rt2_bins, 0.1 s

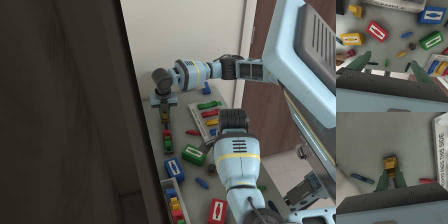R 499 -483 44, 1 0 -100, -100 9 -1, 20. L 359 -69 189, 0 0 -100, 0 -100 0, 110. Base. Camera 599 478 1012, -9 -71 -70, -98 18 -6

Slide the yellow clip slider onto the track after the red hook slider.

0 127 124 128 129 127 127 174 128 128 128 128 128 128 0 128 128 128
